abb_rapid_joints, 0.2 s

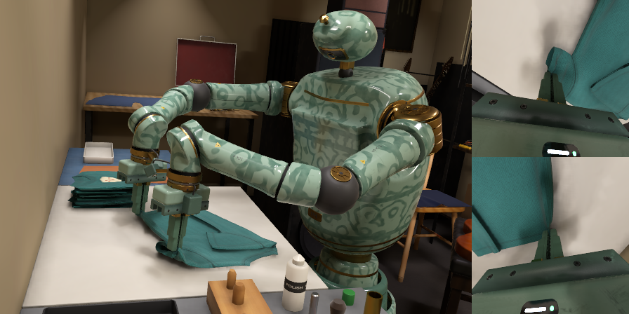R joints 104 16 -101 66 -116 92 -82, 634 -101 28, 7 0 -100, 96 26 6, 4. L joints 83 18 -61 71 104 -125 13, 634 138 40, 8 1 -100, -96 -26 -8, 2. Torso joints 213. Base. Camera 975 939 443, -49 -84 -24, -87 48 9
T_ROB_R: MoveAbsJ [104.2,16.0,-101.2,66.3,-115.6,92.2,-82.0], vmax, fine, tool0;
T_ROB_R: g_MoveTo 3.8;
T_ROB_L: MoveAbsJ [83.3,18.3,-61.0,71.0,103.6,-125.0,12.9], vmax, fine, tool0;
T_ROB_L: g_MoveTo 2.4;
Set_torso [212.6];
Set_base [0.0,0.0,0.0];

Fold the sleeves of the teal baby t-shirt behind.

T_ROB_R: MoveAbsJ [104.4,18.8,-100.6,71.9,-117.5,90.0,-77.7], vmax, fine, tool0;
T_ROB_R: g_MoveTo 5.4;
T_ROB_L: MoveAbsJ [83.6,20.8,-62.4,78.7,104.8,-126.5,18.7], vmax, fine, tool0;
T_ROB_L: g_MoveTo 4.5;
